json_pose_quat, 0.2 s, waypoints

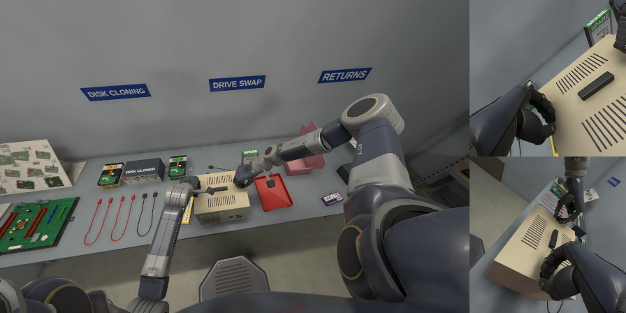R 449 -116 995, 0 0 -100, 12 99 0, 12, tips 15 34 124, 24 62 125, 5 61 124, -10 42 56, -22 42 51. L 454 106 995, 0 0 -100, -100 7 0, 12, tips 14 -33 124, 24 -60 125, 6 -60 125, -10 -43 55, -22 -42 50. Base. Head -10 52. Camera 108 -13 1677, 60 -11 -79, -17 -98 0
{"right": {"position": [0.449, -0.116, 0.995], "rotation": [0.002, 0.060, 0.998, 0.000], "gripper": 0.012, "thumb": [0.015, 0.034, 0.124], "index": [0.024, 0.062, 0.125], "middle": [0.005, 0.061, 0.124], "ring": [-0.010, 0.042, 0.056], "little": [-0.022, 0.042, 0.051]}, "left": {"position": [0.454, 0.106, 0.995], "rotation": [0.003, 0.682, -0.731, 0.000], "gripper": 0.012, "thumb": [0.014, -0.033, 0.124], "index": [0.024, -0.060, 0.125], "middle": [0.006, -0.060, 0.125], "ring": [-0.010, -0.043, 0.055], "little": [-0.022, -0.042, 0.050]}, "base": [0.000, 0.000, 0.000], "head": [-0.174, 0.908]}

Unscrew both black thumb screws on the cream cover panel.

{"right": {"position": [0.450, -0.114, 0.996], "rotation": [0.002, -0.118, 0.993, 0.001], "gripper": 0.000, "thumb": [0.015, 0.048, 0.119], "index": [0.023, 0.054, 0.123], "middle": [0.005, 0.055, 0.122], "ring": [-0.010, 0.043, 0.055]}, "left": {"position": [0.452, 0.102, 0.995], "rotation": [0.002, 0.802, -0.598, -0.006], "gripper": 0.000, "thumb": [0.019, -0.047, 0.119], "index": [0.022, -0.052, 0.122], "middle": [0.006, -0.054, 0.122], "ring": [-0.011, -0.044, 0.055]}}
